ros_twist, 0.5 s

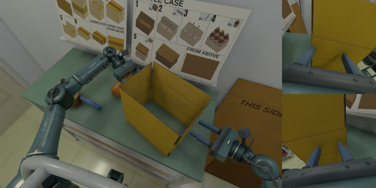R 441 -173 151, 33 90 -28, 94 -34 -1, 50. L 545 124 157, -33 -89 -31, -94 35 1, 79. Base. Camera 167 -62 679, 52 24 -82, 41 -91 -1

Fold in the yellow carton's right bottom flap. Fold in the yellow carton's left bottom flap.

right_twist: {linear: {x: -0.033, y: 0.000, z: 0.068}, angular: {x: -0.28, y: 0.11, z: 0.00}}
right_gripper: {position: 0.050}
left_twist: {linear: {x: -0.006, y: 0.064, z: 0.162}, angular: {x: 0.60, y: -0.45, z: -0.17}}
left_gripper: {position: 0.110}
cmd_vel: {linear: {x: 0.000, y: 0.000}, angular: {z: 0.000}}
